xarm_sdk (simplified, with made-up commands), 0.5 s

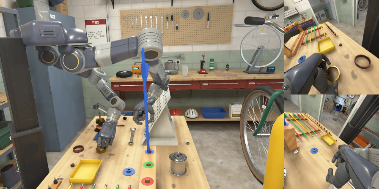R 334 -318 1006, -10 -24 -97, -93 38 0, 10, tips 18 30 106, 18 65 108, 6 44 74, -10 40 66, -22 39 59. L 173 -155 882, -22 21 -95, 68 74 0, 38, tips 15 -10 114, 15 -83 114, 6 -44 74, -10 -40 66, -21 -39 60. Base. Camera -221 -1005 1393, 60 76 -26, 78 -63 -3
right.set_servo_cartesian([334.1, -317.7, 1005.5, 179.8, -14.9, -112.0])
right.set_gripper_position(84)
right.move_thumb(17.7, 29.6, 106.3)
right.move_index(17.5, 64.7, 107.6)
right.move_middle(6.2, 43.5, 73.7)
right.move_ring(-10.1, 40.3, 65.8)
right.move_little(-21.6, 38.5, 59.5)
left.set_servo_cartesian([172.9, -154.8, 881.5, 180.0, -17.8, 137.3])
left.set_gripper_position(339)
left.move_thumb(14.8, -10.1, 114.2)
left.move_index(14.9, -82.9, 114.5)
left.move_middle(6.3, -43.8, 73.9)
left.move_ring(-10.0, -40.4, 66.1)
left.move_little(-21.1, -39.2, 59.7)
base.move(0.0, 0.0, 0.0)

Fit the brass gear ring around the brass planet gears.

right.set_servo_cartesian([334.3, -317.6, 1005.5, 179.8, -14.9, -112.1])
right.set_gripper_position(83)
right.move_thumb(17.7, 28.9, 106.5)
right.move_index(17.3, 64.3, 107.5)
right.move_middle(6.2, 43.7, 74.0)
right.move_ring(-10.1, 40.2, 65.8)
right.move_little(-21.4, 38.6, 59.5)
left.set_servo_cartesian([172.1, -154.5, 860.3, 179.9, -18.0, 137.2])
left.set_gripper_position(265)
left.move_thumb(15.8, -16.1, 107.2)
left.move_index(15.9, -77.9, 107.5)
left.move_middle(6.3, -44.0, 74.3)
left.move_ring(-10.1, -40.4, 65.7)
left.move_little(-21.6, -39.2, 59.9)
base.move(0.0, -0.1, 0.0)
